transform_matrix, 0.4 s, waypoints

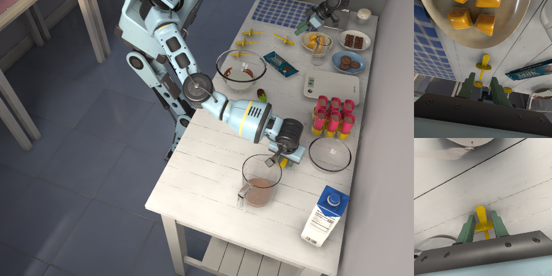R 609 -449 14, 5 22 -97, -98 20 0, 35. L 500 213 84, -60 0 -80, -1 -100 1, 35. Base. Camera 614 -1196 1057, -23 56 -79, 93 36 -1
right matrix: -0.193 -0.980 0.048 0.609 -0.955 0.199 0.220 -0.449 -0.225 -0.003 -0.974 0.014; gripper: 0.035
left matrix: 0.799 -0.008 -0.601 0.500 -0.011 -1.000 -0.002 0.213 -0.601 0.008 -0.799 0.084; gripper: 0.035
base: 0.000 0.000 0.000

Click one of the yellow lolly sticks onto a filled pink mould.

right matrix: -0.194 -0.980 0.049 0.609 -0.955 0.200 0.219 -0.449 -0.224 -0.005 -0.975 0.015; gripper: 0.000
left matrix: 0.799 -0.008 -0.601 0.499 -0.011 -1.000 -0.002 0.213 -0.601 0.008 -0.799 0.084
